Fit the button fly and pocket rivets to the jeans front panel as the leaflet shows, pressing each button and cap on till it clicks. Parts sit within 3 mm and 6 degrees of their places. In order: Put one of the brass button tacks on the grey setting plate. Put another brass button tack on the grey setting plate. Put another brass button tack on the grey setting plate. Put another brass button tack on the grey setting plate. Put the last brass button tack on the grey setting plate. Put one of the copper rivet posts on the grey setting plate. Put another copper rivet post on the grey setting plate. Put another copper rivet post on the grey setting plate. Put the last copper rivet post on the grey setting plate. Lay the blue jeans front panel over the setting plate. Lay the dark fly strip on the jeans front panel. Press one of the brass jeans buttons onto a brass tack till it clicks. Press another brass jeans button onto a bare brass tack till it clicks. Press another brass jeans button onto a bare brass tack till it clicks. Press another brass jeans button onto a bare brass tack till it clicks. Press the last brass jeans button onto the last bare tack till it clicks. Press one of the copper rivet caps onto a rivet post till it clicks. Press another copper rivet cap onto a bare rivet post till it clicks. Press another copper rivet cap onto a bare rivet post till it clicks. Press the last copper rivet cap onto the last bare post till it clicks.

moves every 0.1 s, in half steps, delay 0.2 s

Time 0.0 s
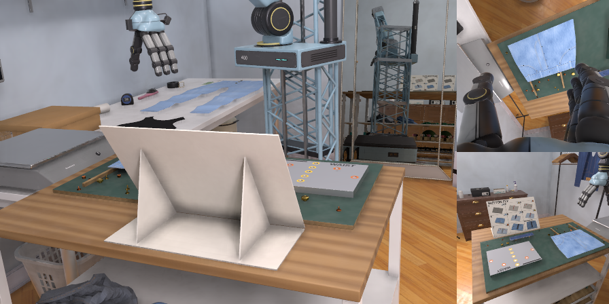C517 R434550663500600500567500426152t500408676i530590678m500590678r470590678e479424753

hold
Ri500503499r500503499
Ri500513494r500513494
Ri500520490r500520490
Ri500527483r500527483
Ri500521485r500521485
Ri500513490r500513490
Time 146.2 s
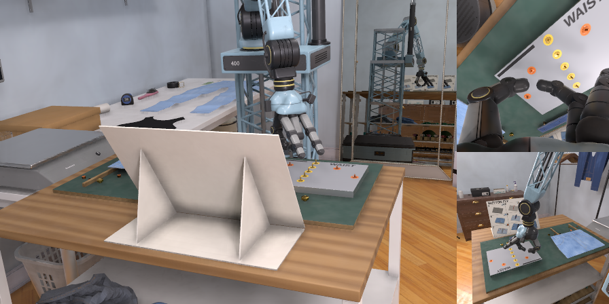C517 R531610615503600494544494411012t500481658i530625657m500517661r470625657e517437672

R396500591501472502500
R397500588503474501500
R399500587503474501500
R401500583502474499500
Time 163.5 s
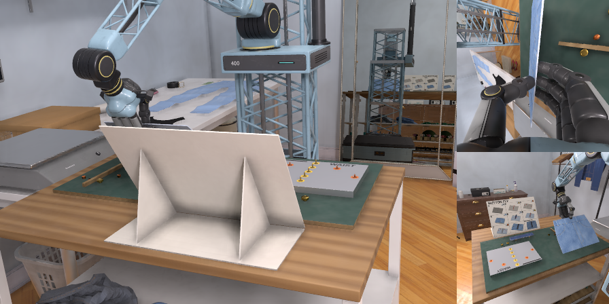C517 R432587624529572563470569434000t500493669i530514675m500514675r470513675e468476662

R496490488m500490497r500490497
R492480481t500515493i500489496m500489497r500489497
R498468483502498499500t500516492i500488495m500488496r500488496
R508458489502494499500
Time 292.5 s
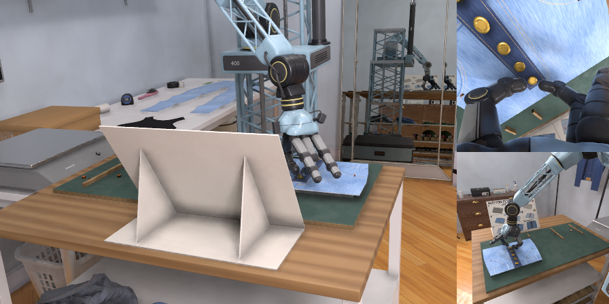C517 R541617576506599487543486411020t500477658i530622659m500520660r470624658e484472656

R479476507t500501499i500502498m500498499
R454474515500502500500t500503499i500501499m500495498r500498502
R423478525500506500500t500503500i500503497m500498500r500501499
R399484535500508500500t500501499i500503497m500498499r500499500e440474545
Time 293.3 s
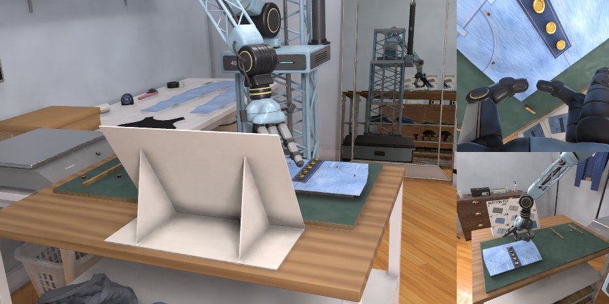C517 R513610586505599487537487408013t500480658i530620661m500517660r470625657e469463669

R368500546500510500500m500501501r500501499e432492560
R370500545501510502500e435494561
R369500544503512501500
R370500545503512501500m500501500r500503497
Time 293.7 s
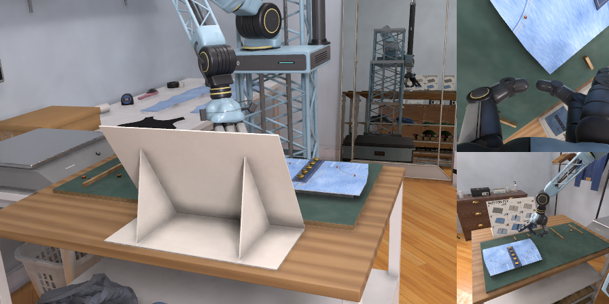C517 R486610595504599487530486406012t500481657i530623659m500516660r470623659e454461682

R370500545500510500500
R370500545500510500500e442508566
R369500544500510500500e442514566
R369500544503510501500e446516565
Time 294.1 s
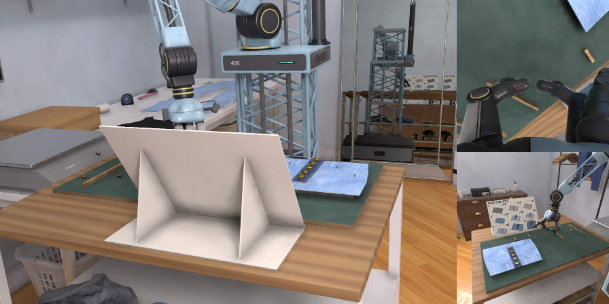C517 R459610604503599487523487404013t500481657i530623659m500517660r470622659e443461695

R370500545503510501500e450516560
R370504545500510500500e454520558
R370512545500512500500e456526555
R376520543501512502500e457534547
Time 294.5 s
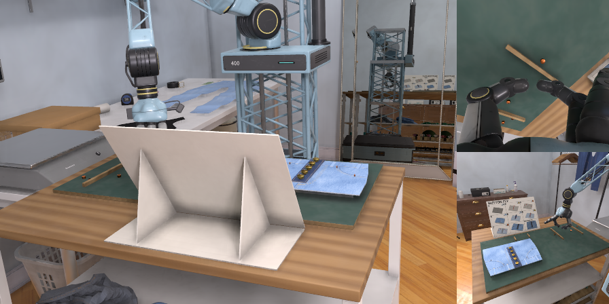C517 R432610613503599488516487402013t500481657i530623659m500517660r470622659e432465709

R397532536501508502500
R424540527501506502500
R456540516
R480530504
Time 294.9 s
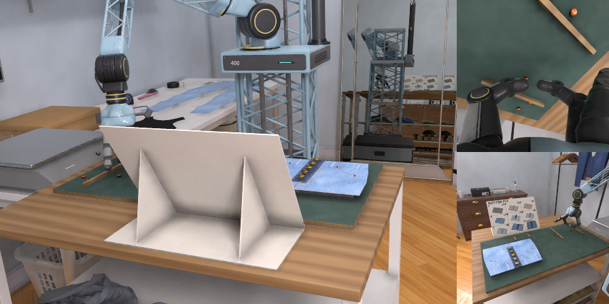C517 R410616621502599488510488401013t500481657i530623659m500517660r470622659e423472716

R494518501
hold
hold
hold
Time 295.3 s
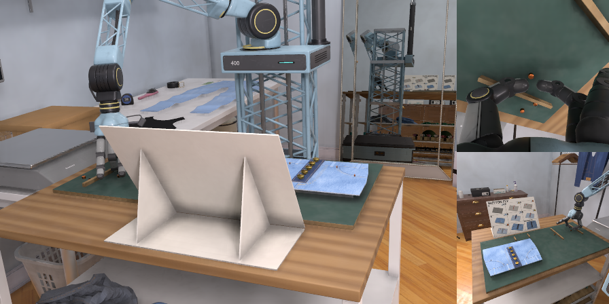C517 R407621621501599488509488401013t500481657i530623659m500517660r470622659e422476716

hold
hold
R503504501
R505508502
R505512502
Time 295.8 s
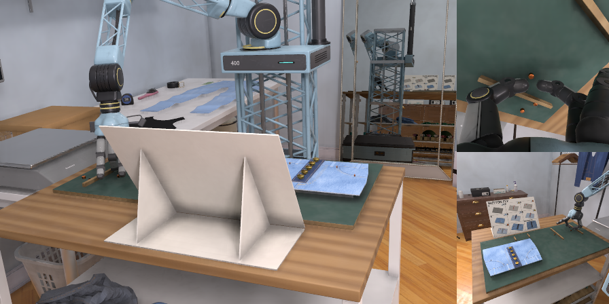C517 R408621621501599488509488401013t500481657i530623659m500517660r470622659e422475716

R503510501
R502512499
R500512500
R500510500
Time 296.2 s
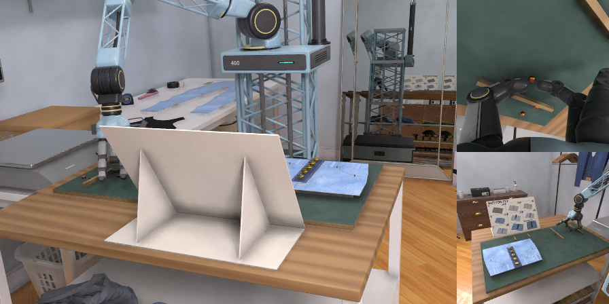C517 R408623622501599488509488401013t500481657i530623659m500517660r470622659e422476715

R500508500
R500510500
R500510500
R500508500
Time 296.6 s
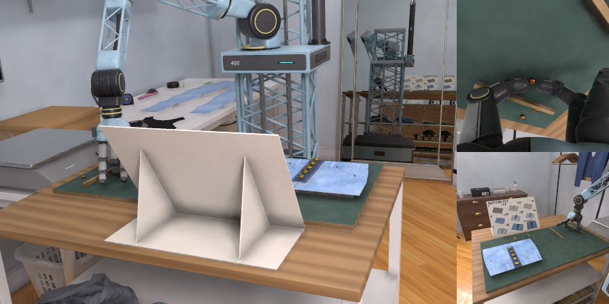C517 R408626622501599488509488401013t500481657i530623659m500517660r470622659e422478714

R500500500
Rt500500501
hold
Rt500500501
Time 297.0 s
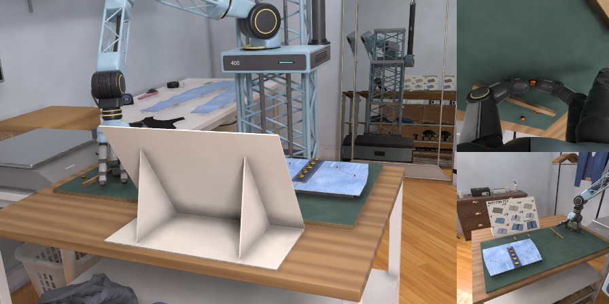C517 R408626622501599488509488401012t500481657i530623659m500517660r470622659e422478714

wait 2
R500498500
R500496500t500499501
R500496500
Rt500502500m500498500r500503498
Rt500505500m500495500
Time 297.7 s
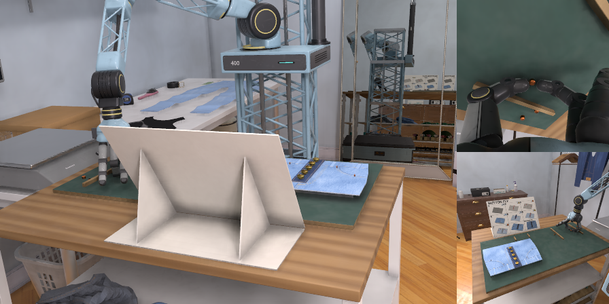C517 R408625622501599488509488401013t500481658i530623659m500517660r470622659e422478714

hold
Rt500505500m500495500
Rt500504500m500495500
Rt500499499m500499499
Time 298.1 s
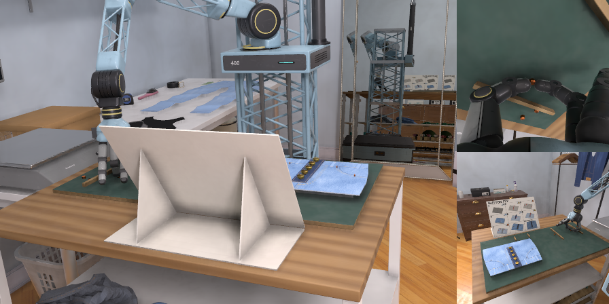C517 R408625622501599488509488401004t500485658i530623659m500513660r470624657e422478714

Rt500502497i500499500m500494496r500497503
Rt500505495i500496503m500490493r500493506
R500498500t500508495i500493506m500487492r500493506
R501492502i500494505m500488493r500492506
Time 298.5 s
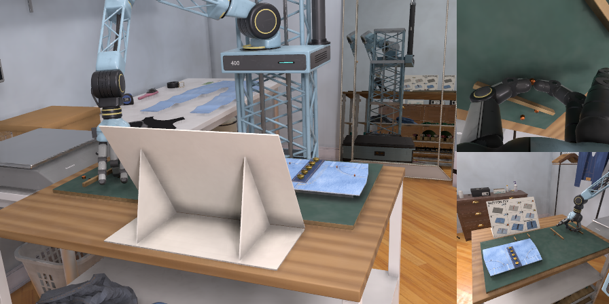C517 R408625622501599488509488401004t500485658i530618662m500512660r470622659e422478714

R501484502i500495504m500487493r500492506
R500476500i500495503r500492506
R500474500i500496503r500492505
R500482500r500492505
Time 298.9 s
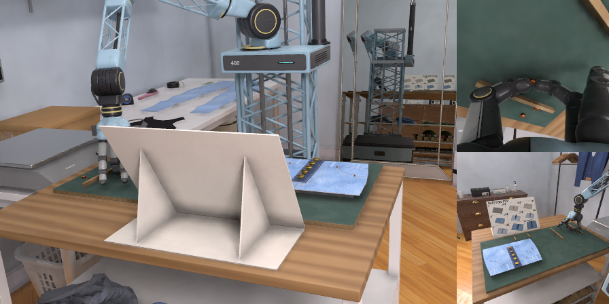C517 R408623622501599488509488401003t500485658i530610669m500512660r470612667e423476715

Ri500501499r500492505
Rr500492505
hold
R504496498
